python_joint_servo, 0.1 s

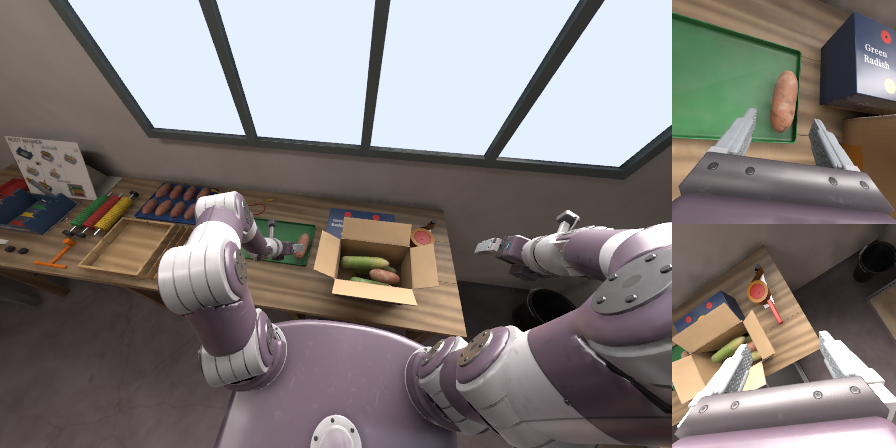R joints 41 -7 2 138 32 27 135, 331 -353 422, 45 -8 -89, -34 -94 -9, 94. L joints 22 27 69 74 126 30 33, 471 260 113, 56 -21 -80, -8 -98 19, 75. Torso joints 838. Base. Head 8 53. Camera 15 10 906, 60 8 -80, 14 -99 0
right.servo_j([0.713, -0.118, 0.032, 2.406, 0.551, 0.465, 2.349])
right.gripper.move(0.094)
left.servo_j([0.391, 0.468, 1.197, 1.299, 2.195, 0.521, 0.573])
left.gripper.move(0.075)
torso.move(0.838)
base.move(0.000, 0.000, 0.000)
head.move(0.138, 0.919)

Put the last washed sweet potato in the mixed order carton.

left.servo_j([0.391, 0.471, 1.198, 1.296, 2.198, 0.520, 0.570])
